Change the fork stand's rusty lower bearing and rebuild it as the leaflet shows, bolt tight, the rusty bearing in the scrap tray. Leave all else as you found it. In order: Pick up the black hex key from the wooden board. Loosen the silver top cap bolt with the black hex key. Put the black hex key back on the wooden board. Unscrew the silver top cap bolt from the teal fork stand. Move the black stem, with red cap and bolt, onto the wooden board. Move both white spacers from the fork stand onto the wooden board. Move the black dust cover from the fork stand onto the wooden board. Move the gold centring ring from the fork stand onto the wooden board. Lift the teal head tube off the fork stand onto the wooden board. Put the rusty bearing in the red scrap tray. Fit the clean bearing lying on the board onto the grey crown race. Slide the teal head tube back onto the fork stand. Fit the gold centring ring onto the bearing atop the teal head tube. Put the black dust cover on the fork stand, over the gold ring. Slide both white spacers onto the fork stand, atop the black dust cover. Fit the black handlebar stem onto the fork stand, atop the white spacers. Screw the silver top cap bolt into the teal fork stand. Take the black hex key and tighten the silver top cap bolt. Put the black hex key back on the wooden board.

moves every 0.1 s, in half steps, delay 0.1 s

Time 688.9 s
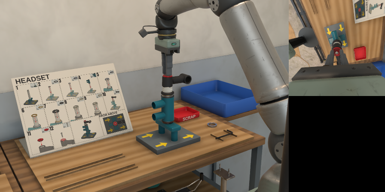C517 R520573550500600500473500596018e553505467

R500500500500616500500
R500500500502616499500
R500500500502616499500
R500500500500590500500
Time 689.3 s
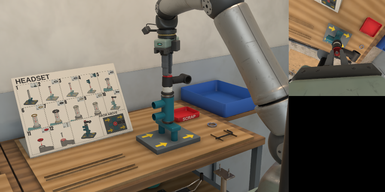C517 R520573551500600500558500582018e549506465

R500500500500542500500
R500500500500510500500
hold
R500500500500500500500
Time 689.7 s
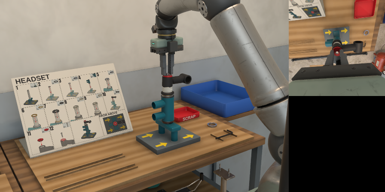C517 R520573550500600500586500551018e547507464

R500500500
hold
R500500500500500500481
hold
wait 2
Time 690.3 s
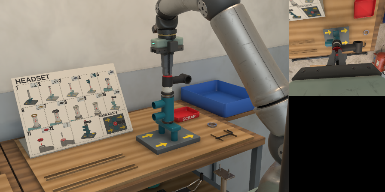C517 R520573551500600500586500551008e547507464

R500500500500472500500
R500500500500426500500
R500500500500394500500
R500500500500384500500
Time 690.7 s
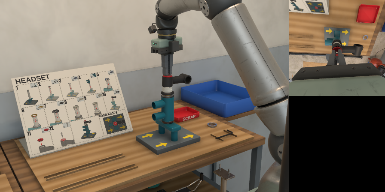C517 R520573551500600500570500572008e548507465

R500500500500384500500
R498500499500384500500
R498500499498384501500
R499500498498382501500
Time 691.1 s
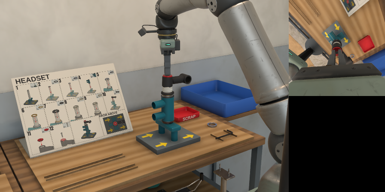C517 R520573551500600501488499599008e553505467

R499500498500382500500
R499500498500384500500
R499500498498384501500
R499500498498384501500
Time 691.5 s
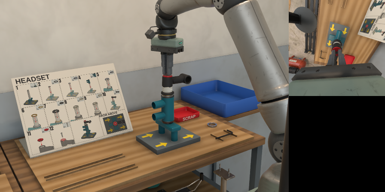C517 R520573551500600501415500553008e557504468

R499500498500384500500
R499500498500384500500
R499500498498384499500
R499500498498384499500
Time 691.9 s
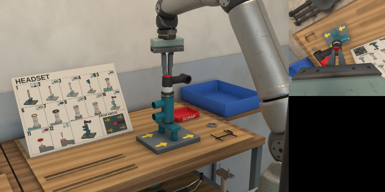C517 R520573551500600501406500467008e561504470

R499500498500382500500
R499500498500382500500
R499500498500384500500
R499500498498384501500
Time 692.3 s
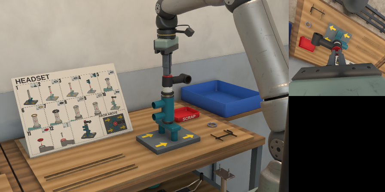C517 R520573551500600501467501406008e564504472

R499500498498384501500
R499500498500384500500e507500504
R499500498500384500500
R499500498500384500500
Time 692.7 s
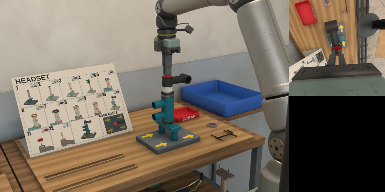C517 R520573551500600500552500415008e567504474

R500500500500384500500
R500500500500384500500
R500500500498384501500
R500500500498384501500
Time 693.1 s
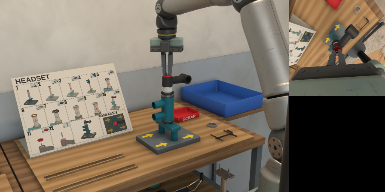C517 R520573551500600501599500487008e570504475

R499500498500410500500
R498500499500458500500
R498500499500488500500
hold
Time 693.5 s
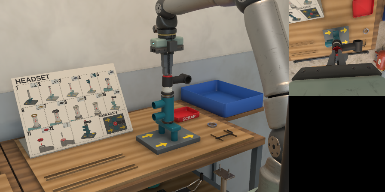C517 R520573551500600500588500548008e572505477

hold
R500500500500502500510
hold
hold
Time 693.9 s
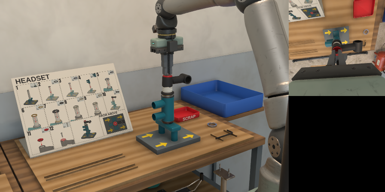C517 R520573551500600500587499549010e572505477

R500500500
R500500500500528500500
R500500500500574500500
R500500500500606500500
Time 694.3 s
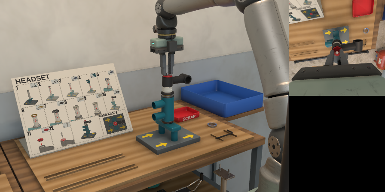C517 R520573550500600500591500541018e572505477

R500500500500616500500
R500500500500616500500
R498500501500616500500
R500500500500616500500
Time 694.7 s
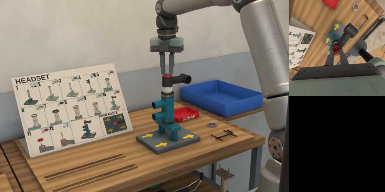C517 R520573550500600500591500459018e569504475

R500500500500618500500
R500500500500618500500
R500500500500616500500
R500500500499616498500
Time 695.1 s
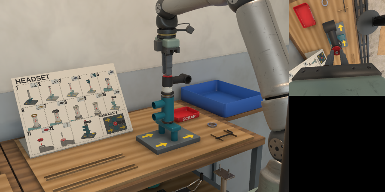C517 R519573551500600500525500403018e566504473

R500500500499616498500
R500500500500616500500
R502500499500618500500
R500500500500616500500
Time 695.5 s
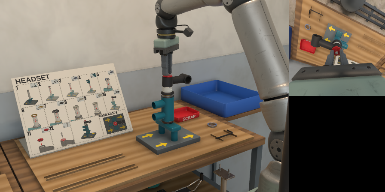C517 R520573551500600500441500420018e562504471

R498502501500616500500
R500500500500616500500
R500500500500618500500
R500500500500616500500
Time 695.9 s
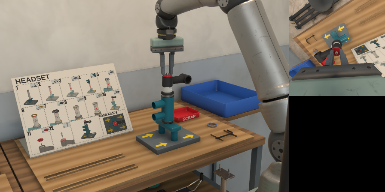C517 R520573551500600500400500496018e559504470

R500500500500616500500
R500500500500616500500
R500500500500616500500
R500500500500616500500
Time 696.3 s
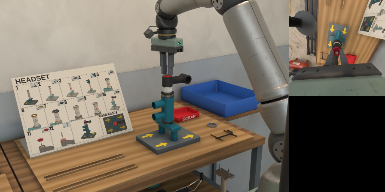C517 R520573551500600500434500575018e556505468

R500500500500618500500
R500500500500618500500e474506489
R500500500500616500500
R500500500500616500500
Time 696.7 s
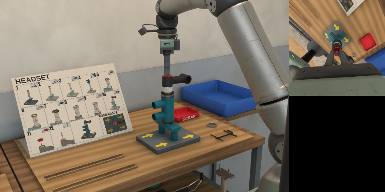C517 R520573551500600500518500598018e551506466

R502500499499616498500
R500502500499590498500
R498500501502542499500
R502500499500510500500
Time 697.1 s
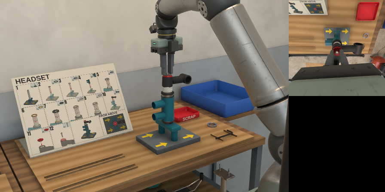C517 R519573550500600500583500555018e546507465

R500500500500500500500
hold
R500500500500500500481
R500500500
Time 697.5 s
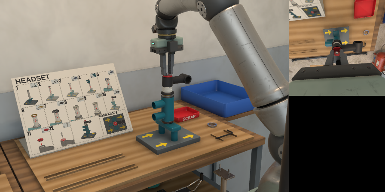C517 R520573551500600500586500551018e546507464

hold
hold
R500500500500472500500
R500500500500424500500
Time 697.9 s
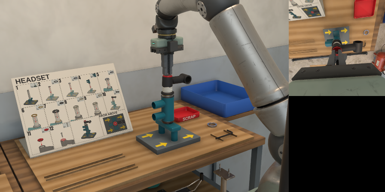C517 R520573551500600500584500554008e546507464

R500500500500394500500
R500500500500386500500
R500500500500384500500
R499500498500384500500
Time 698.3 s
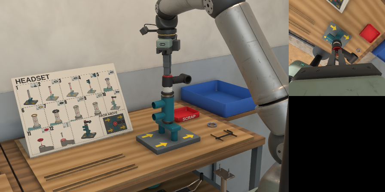C517 R520573551501600500521499598008e550506466

R499500498498384501500
R499500498498384501500
R499500498500384500500
R499500498500382500500
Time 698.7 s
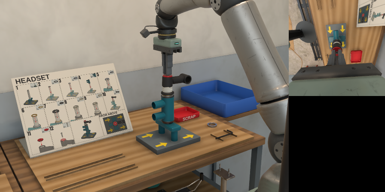C517 R520573551500600501438500578008e555505467

R499500498498382501500
R499500498498384501500
R499500498500384500500
R499500498500384500500
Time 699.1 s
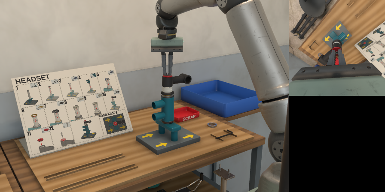C517 R520573551500600501400500500008e559504469

R499500498498382499500
R499500498498384499500
R499500498500384500500
R499500498500384500500
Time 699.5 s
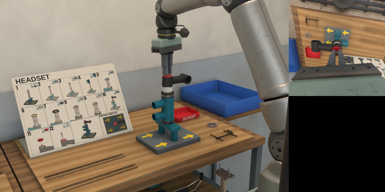C517 R520573551500600500437500422008e562504471

R499500498500382500500
R499500498498382501500
R499500498500384500500
R499500498500384500500
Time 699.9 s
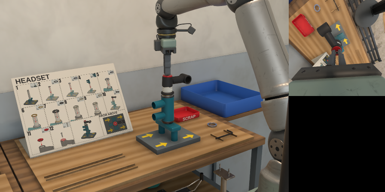C517 R520573551500600500522500402008e565504473

R499500498500384500500
R500500500498384501500
R500500500500384500500
R500500500500382500500
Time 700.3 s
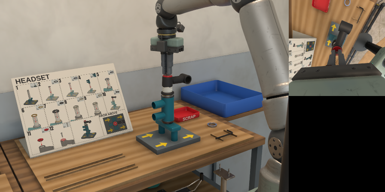C517 R520573551500600500589500455008e568504475

R500500500500384500500
R500500500500384500500
R499498498500410500500
R499500498500458500500
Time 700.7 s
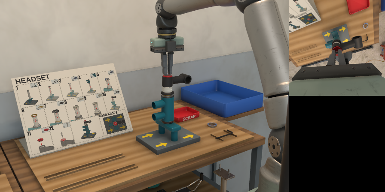C517 R520573551500600500592500539008e572505477

R498500499500490500500
hold
hold
R500500500500500500510
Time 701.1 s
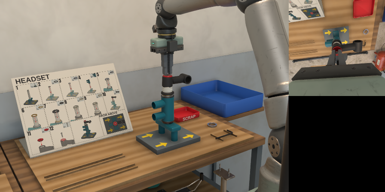C517 R520573551500600500587499549008e573505478

hold
hold
R500500500
R500500500500528500500
R500500500500576500500
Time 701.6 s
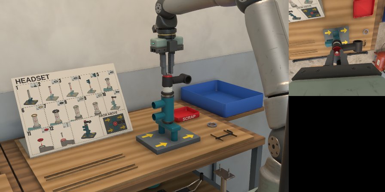C517 R520573551500600500587499549018e573505478

R500500500500606500500
R500498500500614500500
R500498500500616500500
R500500500500618500500
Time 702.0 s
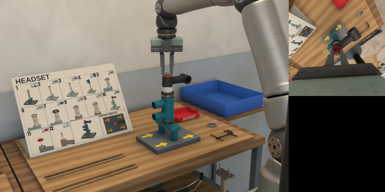C517 R520573550500600500598500481018e570505476

R500500500500618500500
R500500500500616500500
R500500500500616500500
R500502500500616500500
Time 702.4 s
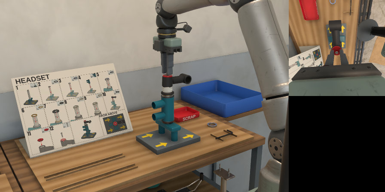C517 R520573551500600500546500411018e567504474

R500502500500616500500
R500500500500616500500e478500488
R500500500499616498500
R498500499499616498500
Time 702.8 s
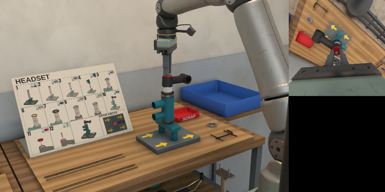C517 R520573551500600500460500408018e563504471

R500500500500618500500
R500500500500616500500
R500500500500616500500
R501500502500616500500
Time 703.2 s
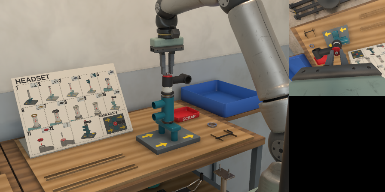C517 R519573550500600500404500474018e559504470

R502500499500616500500
R500500500500616500500
R500500500500616500500
R500500500500616500500
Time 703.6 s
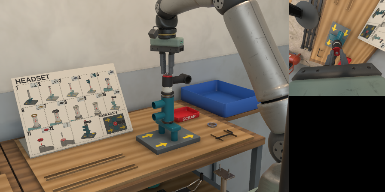C517 R520573550500600500419500559018e556505468

R500500500500618500500
R500500500500618500500
R500500500500616500500
R500500500500616500500
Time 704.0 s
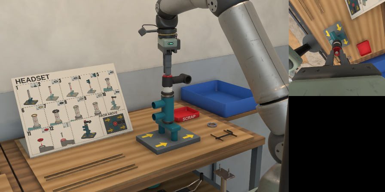C517 R520573551500600500495500600018e552506467

R500500500499616498500
R500500500499616498500
R500500500502590499500
R500500500502544499500
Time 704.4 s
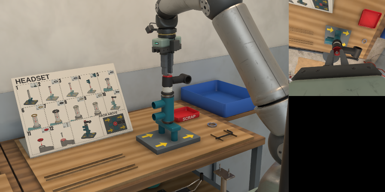C517 R520573551500600500574500567018e548507465

hold
hold
hold
R500500500500498500481
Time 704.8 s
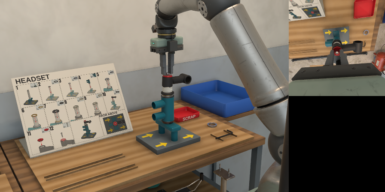C517 R520573550500600500586500551018e547507464

hold
hold
hold
R500500500500474500500
